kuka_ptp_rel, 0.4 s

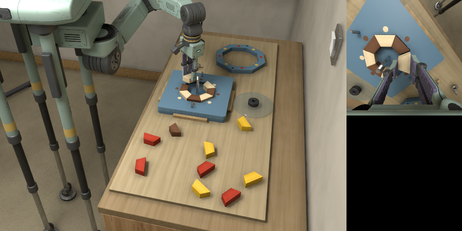R joints -76 102 66 130 64 100 83, 551 46 954, 0 0 -100, -61 79 0, 29. Torso joints 613. Base. Camera 616 -1156 1771, -8 76 -65, 99 11 0

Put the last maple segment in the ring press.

PTP_REL {A1 -0.11, A2 -0.34, A3 0.48, A4 0.27, A5 0.53, A6 -0.21, A7 0.05}
GRIP(20.8)
